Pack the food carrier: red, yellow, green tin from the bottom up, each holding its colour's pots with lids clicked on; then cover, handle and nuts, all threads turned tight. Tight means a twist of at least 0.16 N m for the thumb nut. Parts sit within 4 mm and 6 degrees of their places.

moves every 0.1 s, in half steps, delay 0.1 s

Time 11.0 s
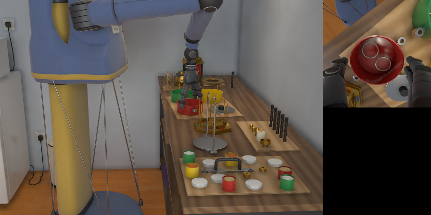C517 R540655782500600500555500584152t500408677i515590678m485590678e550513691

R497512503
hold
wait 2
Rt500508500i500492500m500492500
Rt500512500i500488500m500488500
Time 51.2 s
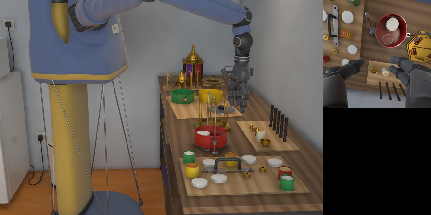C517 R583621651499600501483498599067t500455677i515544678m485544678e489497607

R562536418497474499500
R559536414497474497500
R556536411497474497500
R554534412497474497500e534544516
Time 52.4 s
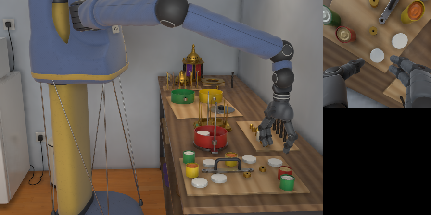C517 R611649610499600501445499583067t500454677i515544678m485544678e508521617

hold
hold
hold
hold
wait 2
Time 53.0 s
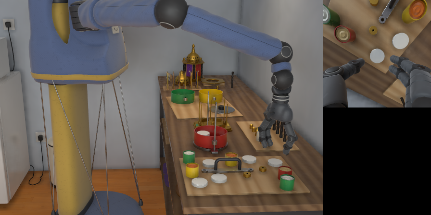C517 R611649611500600501445499583067t500454677i515544678m485544678e508521616

hold
R499516503
R499536503
R499548503
R501546502
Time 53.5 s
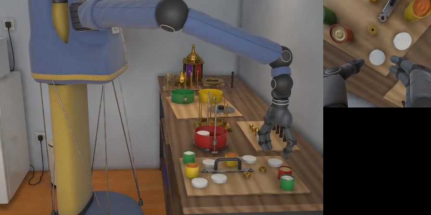C517 R611654611500600501445499583067t500454677i515544678m485544678e509523617

R499534503
R497524503
R497514503
R499510503
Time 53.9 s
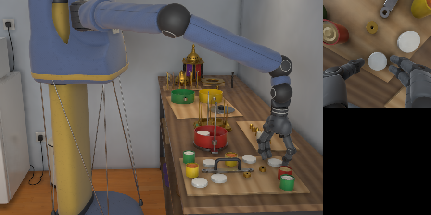C517 R611662610500600501445499583067t500454677i515544678m485544678e510529618

R499504503
R499500503
hold
hold
hold
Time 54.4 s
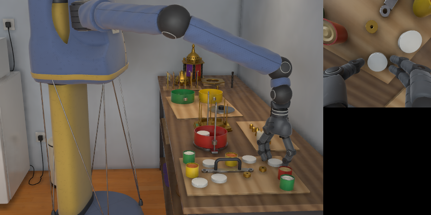C517 R611663611500600501445499583067t500455677i515544678m485544678e511530618

R499496503t500504500i500496500m500496500
Rt500512500i500488500m500488500
Rt500512500
Rt500512500i500488500m500488500
Rt500501500i500501500m500500499
Rt500503498i500499499m500500499
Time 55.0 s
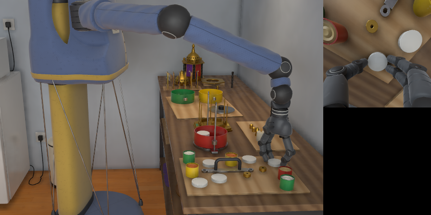C517 R611663611500600501445499583049t500464677i515535678m485534678e511530618

Rt500504498i500498499m500499499
R496488501t500506499i500496500m500496500
R497476499i500495500
R499460490t500504499
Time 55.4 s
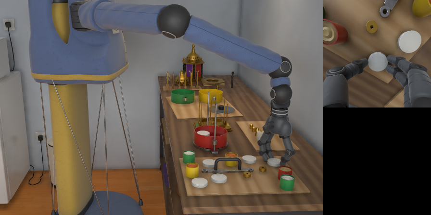C517 R611662610500600501445499583048t500465676i515536678m485535678e510529618

R501450477t500504499
R505450448
R507460422
R508466412
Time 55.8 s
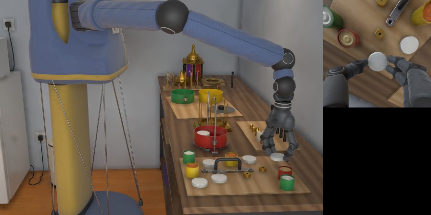C517 R612653602500600501445499583048t500464677i515535678m485535678e509525617

R505468415
R503472430
R504476444498500501500
R502484466
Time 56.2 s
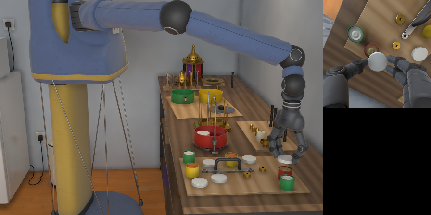C517 R613648585500600502445499583048t500464677i515535678m485535678e513526620

R500492481
R495496491
hold
hold
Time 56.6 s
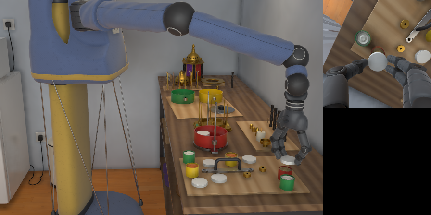C517 R614647581500600501445499583048t500464677i515535678m485535678e515528623

hold
hold
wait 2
R495498504
hold
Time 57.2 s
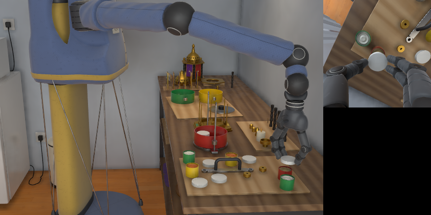C517 R614647581500600501445499583048t500464677i515535678m485535678e515527623

hold
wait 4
R487506498
R481518493
R481524493
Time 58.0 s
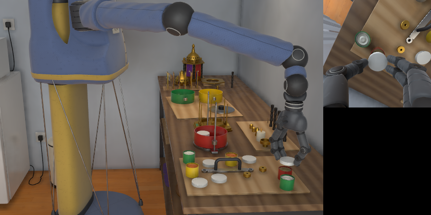C517 R612649580499600501445499583048t500464677i515535678m485535678e514528622

R489522497
R494518500
R495514504
R495510504
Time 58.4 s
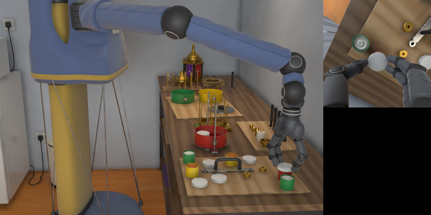C517 R611654579499600501445499583048t500464677i515535678m485535678e514531621

R497508503
R497504503
hold
hold
Rt500503499i500497499m500498499
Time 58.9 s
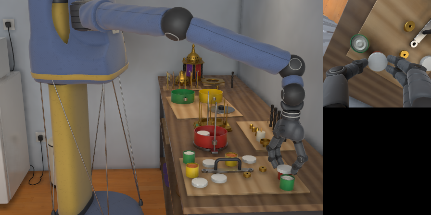C517 R611655579500600501445499583048t500464677i515535678m485535678e514532621

Rt500501500i500499500m500499500
Rt500499500i500501500m500501500
Rt500498500i500502500m500502500
Rt500497500i500504500m500504500
Rt500497500
hold
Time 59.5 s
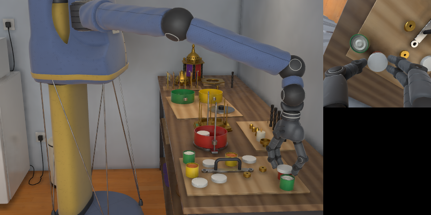C517 R611656579500600501445499583054t500461677i515538678m485537678e514532622

hold
R497492503
R496482501
R496472501t500504500i500496500m500496500
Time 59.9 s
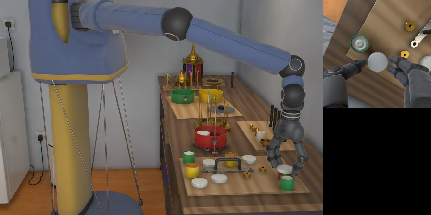C517 R611654579500600501445499583057t500460677i515539678m485539678e514532621

R494476502t500512500i500488500m500488500
Rt500512500i500488500m500488500
Rt500502500i500498500m500498500
Rt500505499i500496499m500496499
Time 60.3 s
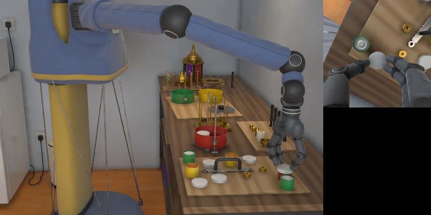C517 R611652579500600501445499583036t500470677i515529678m485529678e513530620

Rt500501500i500499500m500499500
Rt500505499i500495499m500496499
Rt500504499i500496499m500496499
R497496503t500504499
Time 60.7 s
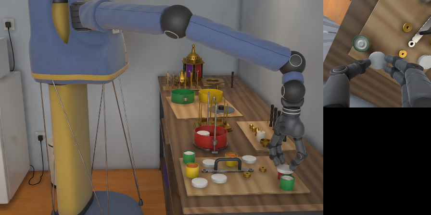C517 R611652579500600501445499583032t500473676i515527678m485527677e513530621

Rt500504500i500497500m500497500
R497498503t500504499i500497500m500497500
R497506503t500497501i500501501m500501501
R497514503m500502501
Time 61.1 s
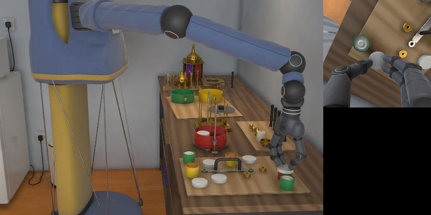C517 R611652579500600501445499583024t500477675i515524677m485523677e513530621

R497524503t500495502m500503501
R497530503t500496501i500503501
R497534503t500496501i500504502m500504502
R496538501m500505503
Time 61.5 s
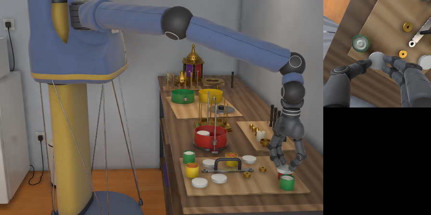C517 R611653579500600501445499584026t500474676i515523676m485523676e515532622

Rt500496502i500505503m500506503
R498536501
R496520501t500501501i500502502m500502502
R497504503t500504499i500499501m500499501
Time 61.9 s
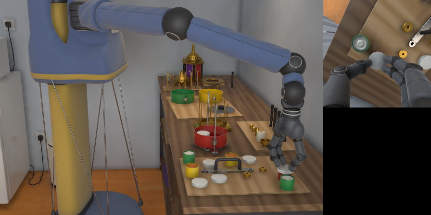C517 R611653579499600502445498584026t500475676i515524676m485523676e516533624

R497494503t500505499i500498501m500497501
R495486504t500503499m500498500
R495484506t500501500i500499501
Rt500498500i500501500m500501500
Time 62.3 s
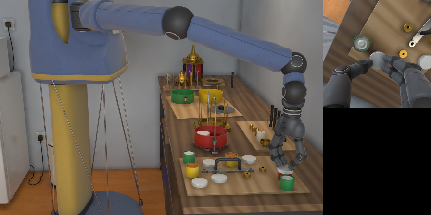C517 R611652579499600501445498583022t500478675i515523677m485522677e514531622

Rt500493501i500506501m500506501
Rt500485502i500513501m500514502
Rt500481501i500518501m500519501
Rt500485500
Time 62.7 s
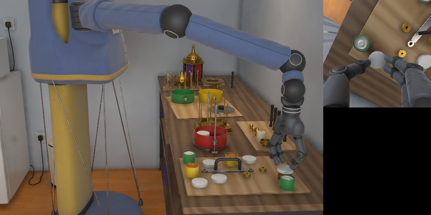C517 R611651579500600501445499583047t500465677i515534678m485534678e513530621

Rt500491500
hold
hold
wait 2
R497510503
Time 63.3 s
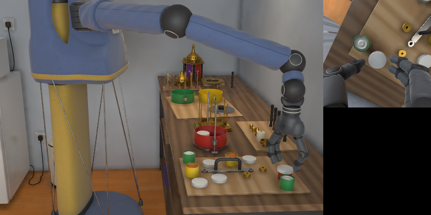C517 R611651579500600501445499583063t500456677i515542678m485542678e513530621

R497522505
R497522505
R499512503
hold
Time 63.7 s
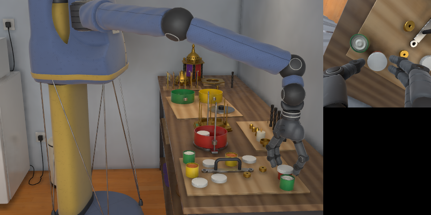C517 R611656579499600501445499583064t500456677i515542678m485542678e514533622

hold
R495496504t500504500i500495500m500496500
Rt500512500i500488500m500488500
Rt500512500i500488500m500488500
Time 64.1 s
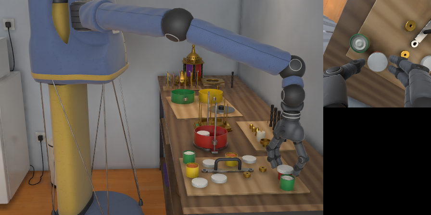C517 R611656579500600501445499583060t500458677i515540678m485540678e514533622

Rt500512500i500488500m500488500
Rt500501499i500498499m500501500
Rt500504498i500496498m500499499
Rt500508497i500494497m500497498
Ri500494498
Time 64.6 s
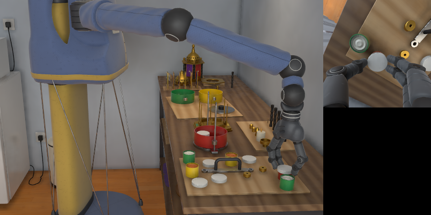C517 R611656579500600501445499583049t500463677i515535678m485535678e514533622

R497492503t500509498i500492499m500494499
R497480503i500492499
R494466508
R480458529500502500500
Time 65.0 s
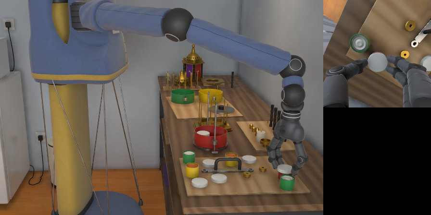C517 R611654579500600501445499583048t500464676i515535678m485534678e513531621

R463458557500504500500
R450464581500508500500
R444472595502508499500
R443478599503508501500
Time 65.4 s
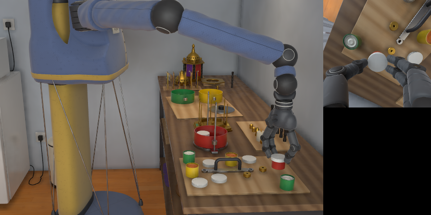C517 R605647589500600500448500585048t500464676i515535678m485534678e503523611

R444480601503510501500
R444480601503510501500
R441480600503508501500e466494477
R441478600503508501500e474488485
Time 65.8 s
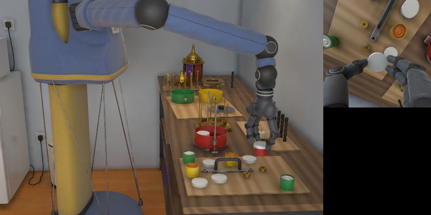C517 R592643612501600500454500589048t500464676i515535678m485534678e488519601

R442478602503510501500e477492486
R441480600501510504500
R441478600503508503500
R442480602503508501500
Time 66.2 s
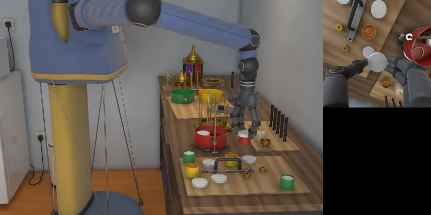C517 R580639633500600500460500592048t500464676i515535678m485534678e483517598

R441480600503510501500
R444478601501510502500e504478505
R445482599501508502500e512462513
R452488586503506501500e512478511
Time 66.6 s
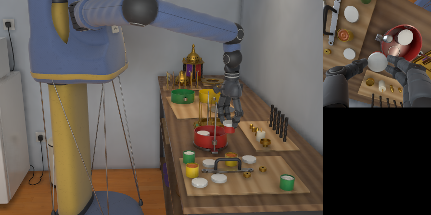C517 R570635651501600500466500594048t500464676i515535678m485534678e481516598

R461500569503506503500e510498505
R476512539
R490520516
R497514505
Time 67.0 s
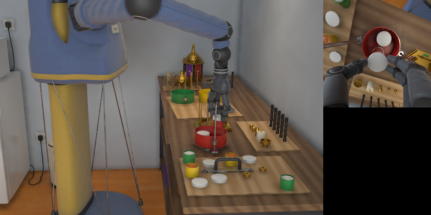C517 R562636665500600500469500595048t500464676i515535678m485534678e484513600

hold
hold
hold
hold
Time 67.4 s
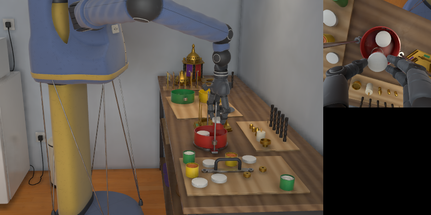C517 R562637665500600501469499595048t500464676i515535678m485534678e484514600

hold
R500496500
R500496500
hold
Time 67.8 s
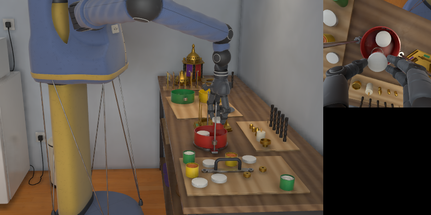C517 R562637665500600501469499595048t500464676i515535678m485534678e484514600

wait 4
R494518502501502491500
R490538503502502485500
R488550502502500487500
R492550502e488530489
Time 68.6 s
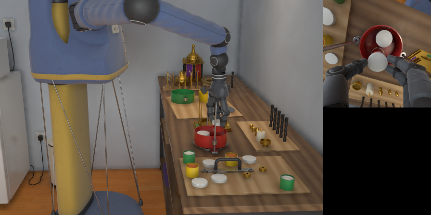C517 R562642665505600502470500595048t500464676i515535678m485534678e481517598

R497540503e499520496
R499526504499500498500e502516499
R501516502e497514497
R499512503e497512497
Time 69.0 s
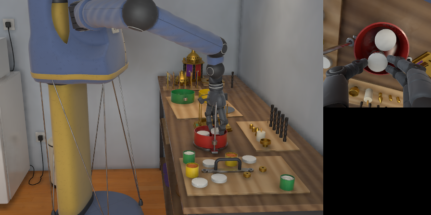C517 R561651665508600502470500595048t500464676i515535678m485534678e481521597

Re497510497
hold
hold
hold
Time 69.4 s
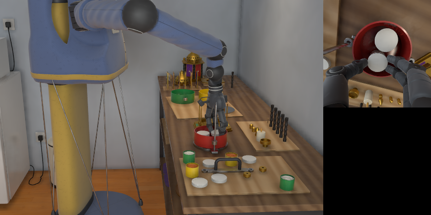C517 R561653665508600502470500595048t500464676i515535678m485534678e481523597

R499498503t500506499i500494499m500496499
Rt500502500i500498500m500499500
Rt500499500i500501500m500501500
Rt500498500i500502500m500502500
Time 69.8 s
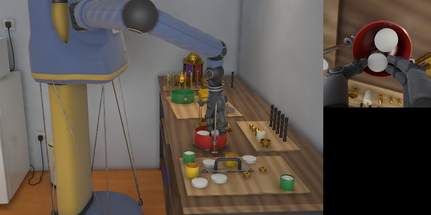C517 R561653665508600502470500595049t500463677i515536679m485535678e481523597

R498496501t500496500i500503500m500503500
Rt500496500i500503500m500503500
Rt500495500
Rt500495500
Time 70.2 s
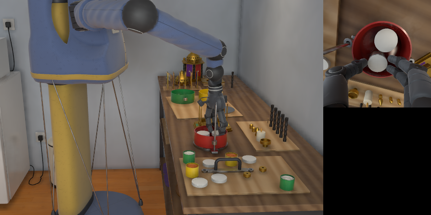C517 R561653665508600502470500595053t500462676i515538679m485538678e481523597

Rt500495500
Rt500494501
R500494500
R500484500t500494501
R501470502t500494501
R501444502501500502500t500494500e491472497
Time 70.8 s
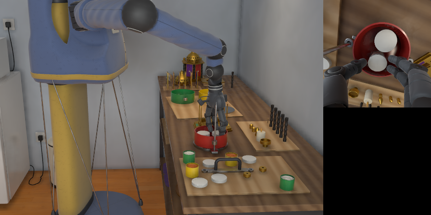C517 R561650665508600502470500595057t500460677i515539679m485538678e480522597

R499420503e492462500
R499400503499500504500t500501500m500501500e492454502
R499392503498500507500t500504500e492448502
R499386503498500507500e493450504
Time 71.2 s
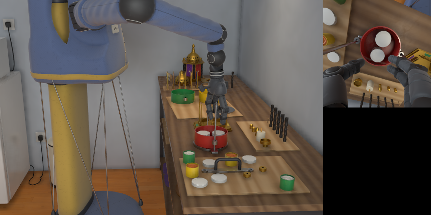C517 R561634665506600502470500595061t500456677i515539679m485539678e479515597

R499386504498500507500e496450508
R500384506498500507500i500500499e497446509
R500388513498502507500e505442517
R503408543499506504500e521422533
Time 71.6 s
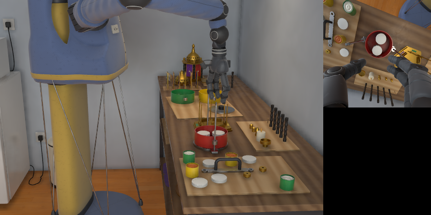C517 R561611665503600502470499595058t500459677i515539678m485539678e477503598

R505436576499510504500t500496500i500505500m500504500e542406554
R506472599499514504500t500488500i500513500m500513500e558432559
R507504609499518503500t500480500i500521500m500520500e569478554
R505520610501518502500t500475500i500525500m500525500e572502551
